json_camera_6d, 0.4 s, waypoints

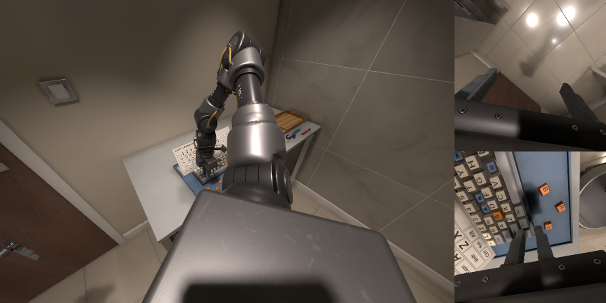R -100 111 733, -6 80 60, 62 50 -61, 19. L -567 333 384, 0 77 63, -28 61 -74, 110. Head -74 39. Camera 618, 0 -77 -63
{"right": {"position": [-0.100, 0.111, 0.733], "rotation": [0.783, -0.330, 0.527, 0.618, 0.501, -0.606], "gripper": 0.019}, "left": {"position": [-0.567, 0.333, 0.384], "rotation": [0.960, 0.176, -0.216, -0.279, 0.608, -0.743], "gripper": 0.110}, "head": [-1.288, 0.686]}

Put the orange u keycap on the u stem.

{"right": {"position": [-0.100, 0.160, 0.714], "rotation": [0.789, -0.276, 0.549, 0.604, 0.507, -0.615], "gripper": 0.025}, "left": {"position": [-0.567, 0.333, 0.384], "rotation": [0.961, 0.176, -0.215, -0.278, 0.608, -0.743], "gripper": 0.110}, "head": [-1.288, 0.686]}
